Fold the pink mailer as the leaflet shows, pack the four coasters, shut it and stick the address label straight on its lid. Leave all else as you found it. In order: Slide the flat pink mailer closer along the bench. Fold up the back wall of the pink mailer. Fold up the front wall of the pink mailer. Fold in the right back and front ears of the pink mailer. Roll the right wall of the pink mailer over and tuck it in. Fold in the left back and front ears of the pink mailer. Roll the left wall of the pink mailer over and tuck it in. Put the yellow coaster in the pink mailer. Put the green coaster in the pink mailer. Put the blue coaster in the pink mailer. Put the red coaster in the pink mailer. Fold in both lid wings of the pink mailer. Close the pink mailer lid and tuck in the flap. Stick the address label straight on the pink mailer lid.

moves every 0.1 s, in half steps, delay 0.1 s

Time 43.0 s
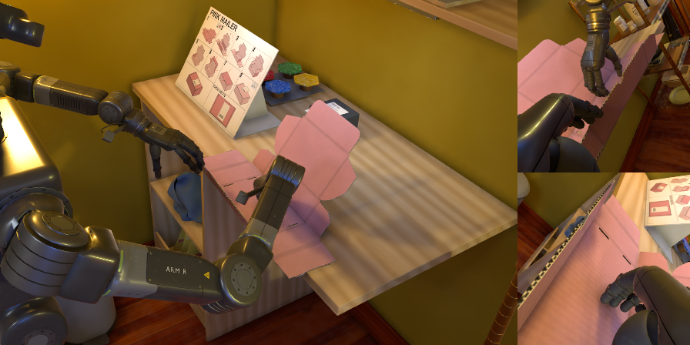C536 R518721517520597512455498589061t512511624i519585625m504589625r488590622l472592608e497684419 L458707536530595493407531522096t517510624i521394624m504394625r487393622l472395602e346659560

L576474487499480531500t499494500i500506500m500505500r500506500
L583472488501478535500i500504500m500505500r500505500l500501501
L581470487501476535500t500493501i500503501m500502500l500501501
L581470487499476537500t500499500i500501500m500501500r500501500e643498499
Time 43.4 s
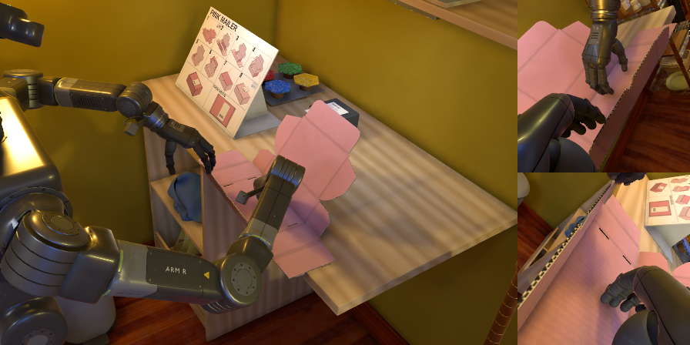C536 R518721517519597512455498589061t512511624i519585625m504589625r488590622l472592608e497684419 L468703534514599495402515512083t515501624i521404625m504403625r487403622l472403606e364665562

L577476488501476535500t500501500m500501500r500501500
L573484490501478535500
L566510492502482531500
L559540494500486524500m500501500
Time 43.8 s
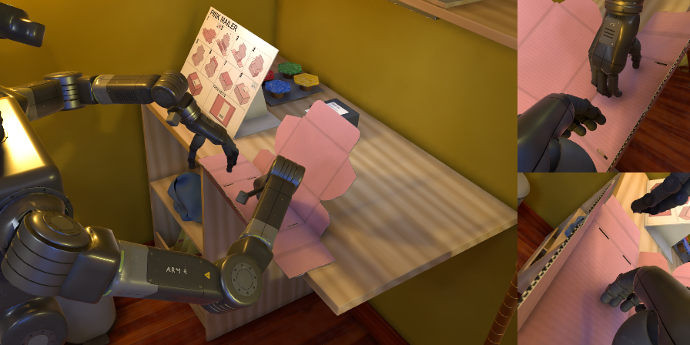C536 R518721517519597512455498589061t512511624i519585625m504589625r488590622l472592608e497684419 L481698532492600495400492496080t515500625i521405625m504405625r488405621l472404607e389664561

L545576497501492514500i500501500
L530600503
L529592512
L541566523
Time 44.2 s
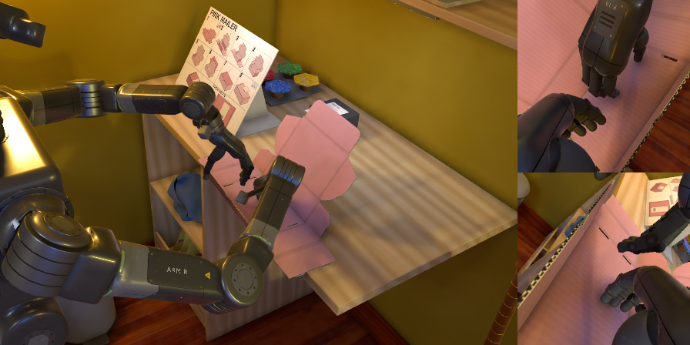C536 R519721517519597512455498589061t512511624i519585625m504589625r488590622l472592608e497684419 L490712531480598494403480490080t515501625i521406625m504406625r488405621l472404607e402670555

L541528520
L526514513
Lt499498500
hold
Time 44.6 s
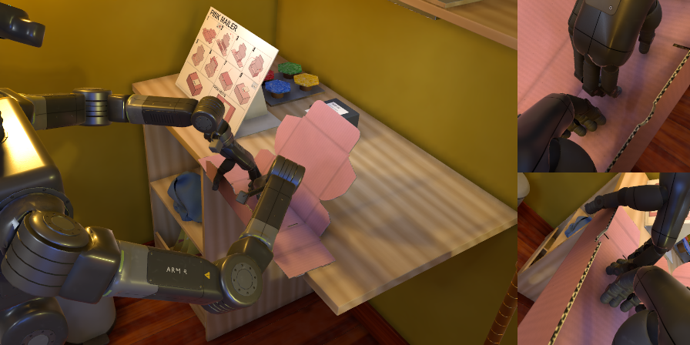C536 R519721517519597512455498589061t512511624i519585625m504589625r488590622l472592608e497684419 L495718534481598494402480490081t516502624i521406625m504406625r488405621l472404607e405671553

Lt499498500
hold
L501508501
L501514501
